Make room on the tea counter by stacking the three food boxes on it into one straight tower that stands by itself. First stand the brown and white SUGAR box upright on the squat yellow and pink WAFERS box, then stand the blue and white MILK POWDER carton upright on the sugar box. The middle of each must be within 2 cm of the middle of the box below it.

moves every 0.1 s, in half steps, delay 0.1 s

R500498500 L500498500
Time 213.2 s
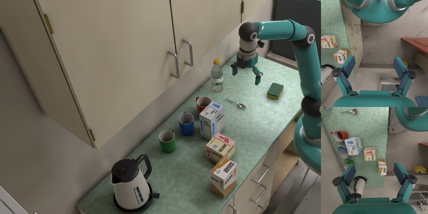C545 R557767540500600500575500434096e617740564 L628760468500600500575500434096e690738465

R498504494
R492514486
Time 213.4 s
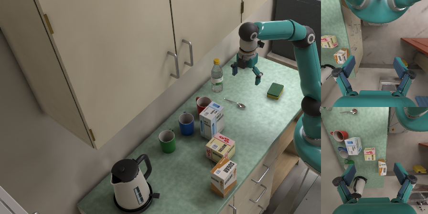C545 R557767539500600500575500434096e617740564 L628760468500600500575500434096e690738465

R483528470
R476544453
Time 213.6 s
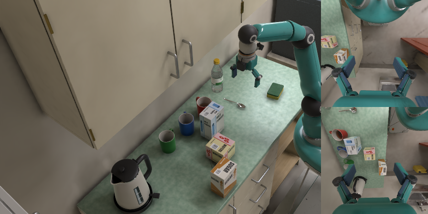C545 R556770537500600500575500434096e617740564 L628760468500600500575500434096e690738465

R472556441 L500498500
R468564436
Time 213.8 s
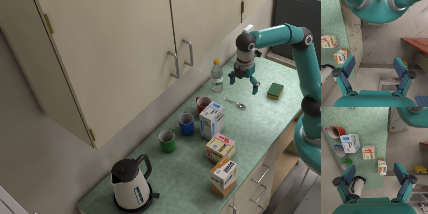C545 R553776531500600500575500434096e614740562 L628760468500600500575500434096e690738465

R466566433
R466566433
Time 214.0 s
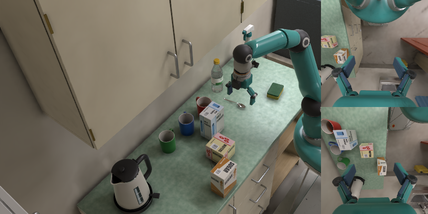C545 R549783524500600501575500434096e611740560 L628760468500600500575500434096e690738465

R466566433
R466566433
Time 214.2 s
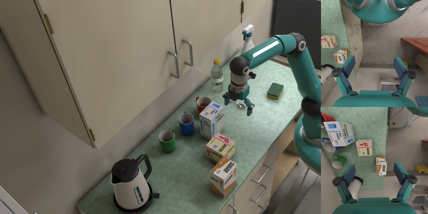C545 R545791516500600501575500434096e606741556 L628760468500600500575500434096e690738465

R465566432
R465566432
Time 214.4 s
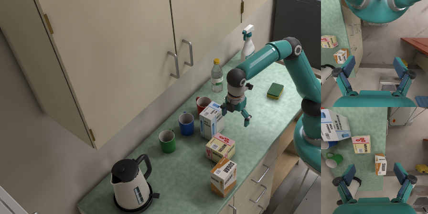C545 R542799509501600501575500434096e601743552 L628760468500600500575500434096e690738465

R466564433
R466564433
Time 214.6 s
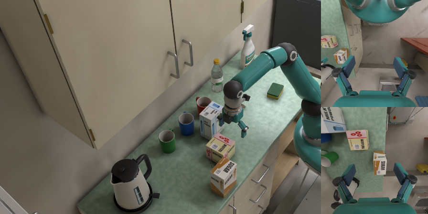C545 R538806501501600501575500434096e596745546 L628760468500600500575500434096e690738465

R466564433
R467564435
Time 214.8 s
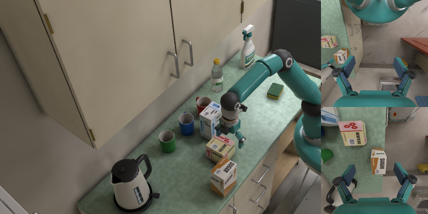C545 R534814494501600501575500434096e590748540 L628760468500600500575500434096e690738465

R470556442
R474546452
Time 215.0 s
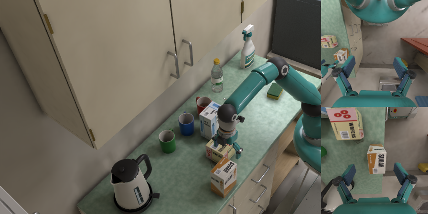C545 R530821486501600501575500434096e585752534 L628760468500600500575500434096e690738465

R480534465
R489522478
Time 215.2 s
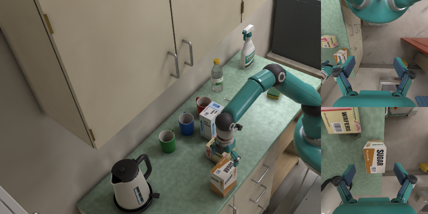C545 R528826481501600500575500434096e581756529 L628760468500600500575500434096e690738465

R495510489
hold
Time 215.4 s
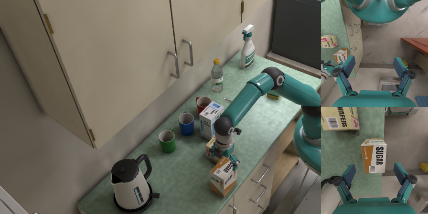C545 R527829479501600500575500434096e580758527 L628760468500600500575500434096e690738465

hold
hold
hold
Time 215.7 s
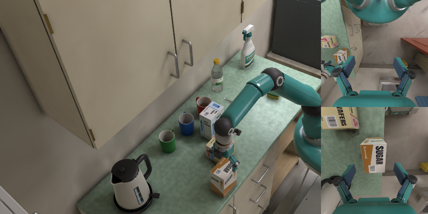C545 R527829479500600500575500434096e579758526 L628760468500600500575500434096e690738465

R500496500
R500494500
R501494502500498500500
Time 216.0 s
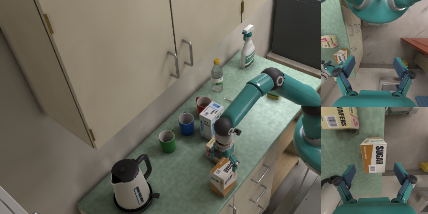C545 R526829479500600500575500434096e579758527 L628760468500600500575500434096e690738465

hold
hold
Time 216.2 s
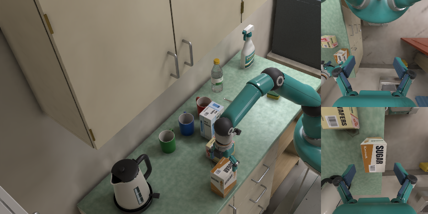C545 R526828479500600500575500434096e580758527 L628760468500600500575500434096e690738465

R500500500
R500510500
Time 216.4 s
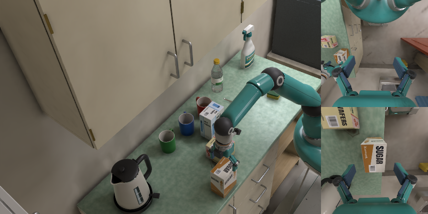C545 R527828479500600500575500434096e580758527 L628760468500600500575500434096e690738465

R501522502
R501542502
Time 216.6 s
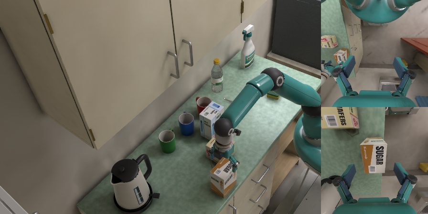C545 R526830479500600500575500434096e579759526 L628760468500600500575500434096e690738465

R500556500500502500500
R500558500
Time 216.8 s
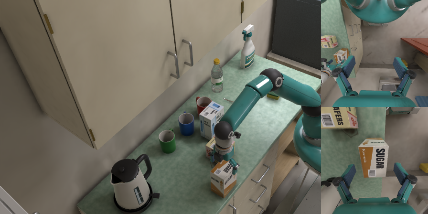C545 R527836479500600500575500434096e579759526 L628760468500600500575500434096e690738465

R500548500
R501532502
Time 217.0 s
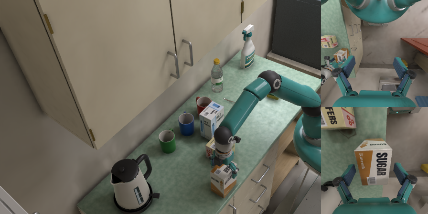C545 R526842479500600500575500434096e577761526 L628760468500600500575500434096e690738465

R501518502498500501460
R501506502498500501460
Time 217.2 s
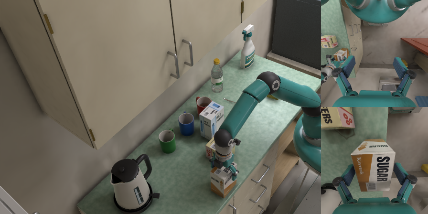C545 R526845479500600500575500434096e576762525 L628760468500600500575500434096e690738465

R500500500500500500460
hold
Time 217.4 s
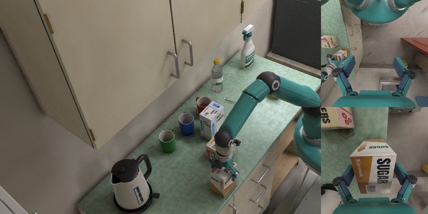C545 R526846479500600500575500434094e576762525 L628760468500600500575500434096e690738465

R501498502500500500460
R501496502500500500460
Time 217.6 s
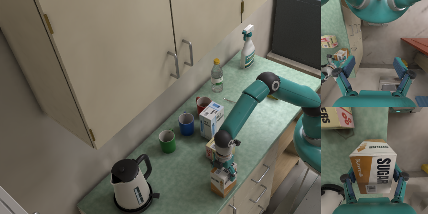C545 R526846479500600500575500434073e576763525 L628760468500600500575500434096e690738465

R503498500500500500460
R503498500500500500490
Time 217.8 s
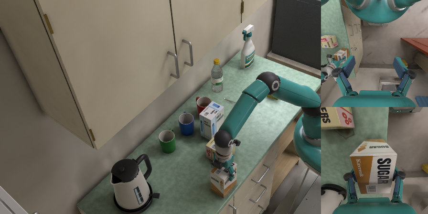C545 R526846479500600500575500434070e576762525 L628760468500600500575500434096e690738465

R503498500500500500490
R503498500500500500490
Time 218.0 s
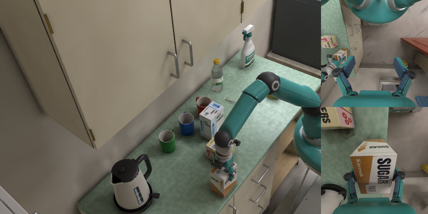C545 R526846479500600500575500434070e576762525 L628760468500600500575500434096e690738465

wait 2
R503484500
R501464502
R498432501
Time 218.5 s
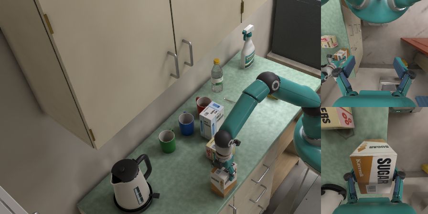C545 R527846479500600500575500434070e576762525 L628760468500600500575500434096e690738465

R501404504
R503392515
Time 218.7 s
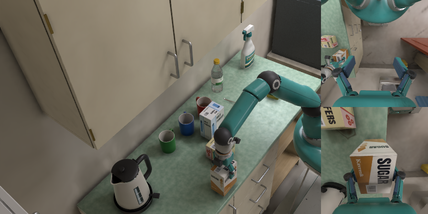C545 R526840479501600500575500434070e577761526 L628760468500600500575500434096e690738465

R504394529
R503412555
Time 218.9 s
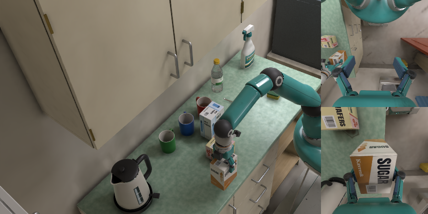C545 R527829481500600500575500434070e580758528 L628760468500600500575500434096e690738465

R504432576
R504456594
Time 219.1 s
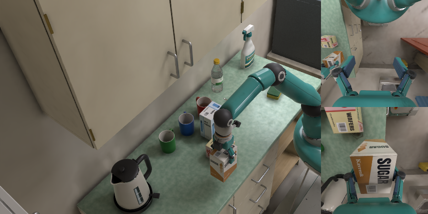C545 R527820486500600500575500434070e582755532 L628760468500600500575500434096e690738465

R506476600
R507490601
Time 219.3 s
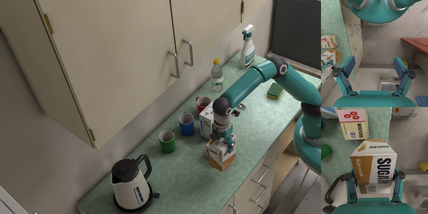C545 R527815496500600500575500434070e586751538 L628760468500600500575500434096e690738465

R507496597
R504498584
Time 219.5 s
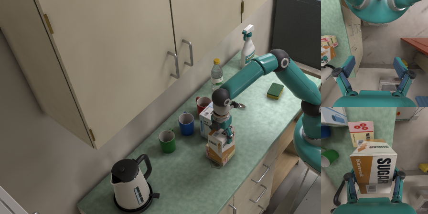C545 R527815507500600499575500434070e589749545 L628760468500600500575500434096e690738465

R504498566
R504496546
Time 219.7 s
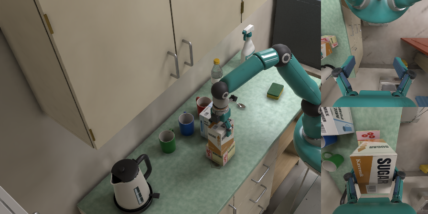C545 R528816517500600499575500434070e592748549 L628760468500600500575500434096e690738465

R503494528
R502492513
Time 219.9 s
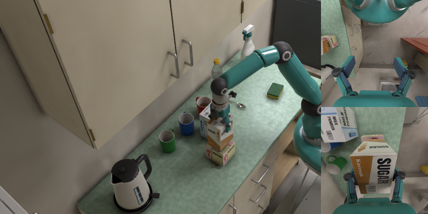C545 R528817523500600500575500434070e593747552 L628760468500600500575500434096e690738465

hold
hold
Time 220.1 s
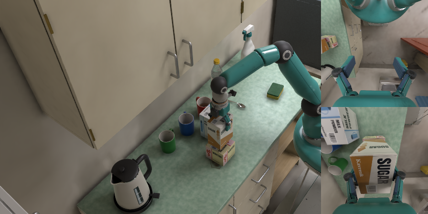C545 R528817524500600500575500434070e594747552 L628760468500600500575500434096e690738465

hold
hold
R502500499
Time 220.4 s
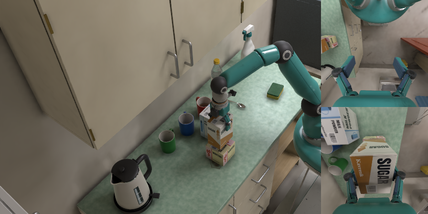C545 R528817524500600500575500434070e593747552 L628760468500600500575500434096e690738465

R500510500
R501516502
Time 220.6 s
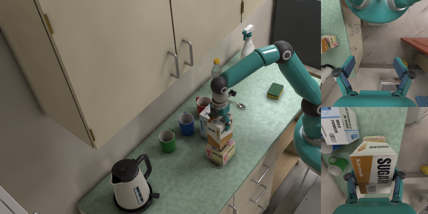C545 R528818524500600500575500434070e593747552 L628760468500600500575500434096e690738465

R503514500
R503508500
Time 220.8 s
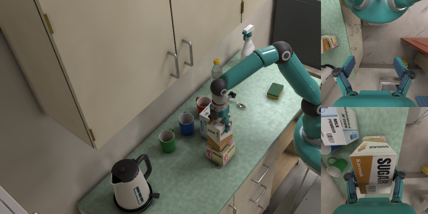C545 R528820524500600500575500434070e593747552 L628760468500600500575500434096e690738465

R501502502
R501500502
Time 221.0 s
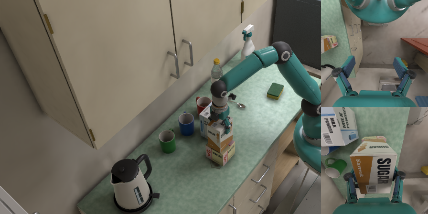C545 R528823524500600500575500434070e592747552 L628760468500600500575500434096e690738465

R503506500500500500526
hold
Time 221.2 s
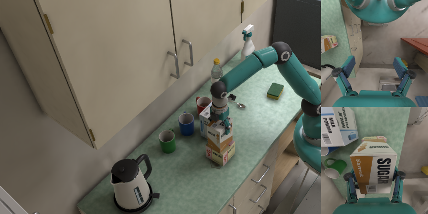C545 R528824524500600500575500434070e592748552 L628760468500600500575500434096e690738465

hold
hold
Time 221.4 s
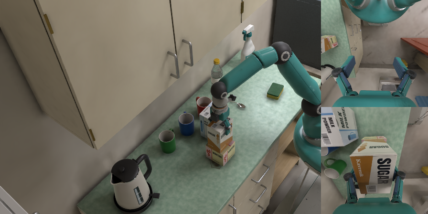C545 R528824524500600500575500434070e592748552 L628760468500600500575500434096e690738465

hold
hold
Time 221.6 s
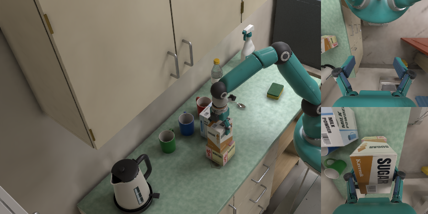C545 R528824524500600500575500434070e592748552 L628760468500600500575500434096e690738465

hold
hold
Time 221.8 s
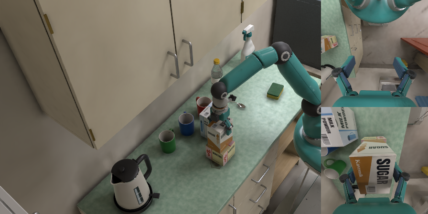C545 R528824524500600500575500434087e592748552 L628760468500600500575500434096e690738465

hold
hold
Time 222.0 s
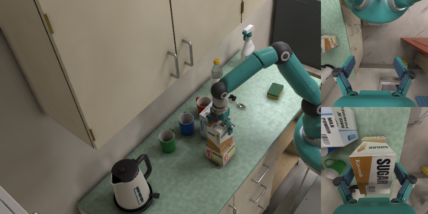C545 R528824524500600500575500434096e592748552 L628760468500600500575500434096e690738465

R504486505
R510472510
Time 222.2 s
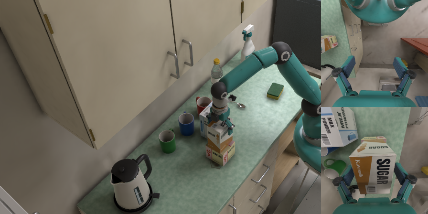C545 R528824524500600500575500434096e592748552 L628760468500600500575500434096e690738465

R519452519
R526438528498500501500
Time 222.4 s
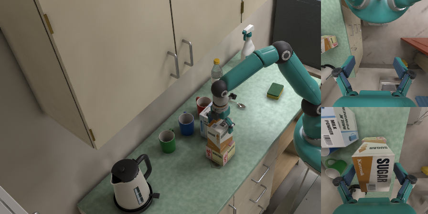C545 R529821525500600500575500434096e594747553 L628760468500600500575500434096e690738465

R535442541497500502500
R542456554495502504500
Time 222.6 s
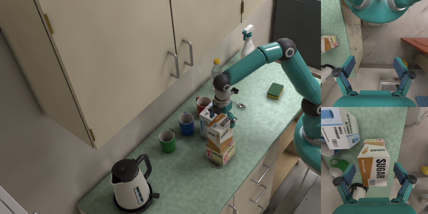C545 R531815528499600499575500434096e598745555 L628760468500600500575500434096e690738465

R536484566495502506500
R520510575495500506500
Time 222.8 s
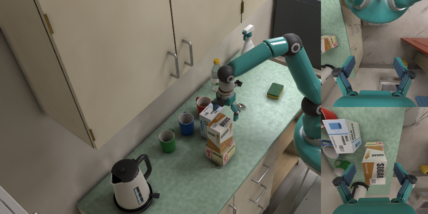C545 R536810534498600497574500433096e605742559 L628760468500600500575500434096e690738465

R494530576492500506500
R471540576490500507500
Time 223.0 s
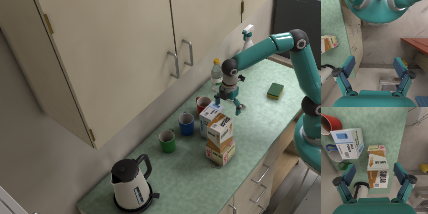C545 R539811542495600495574500433096e610741561 L628760468500600500575500434096e690738465

R456544569493500508500
R449542559495500506500
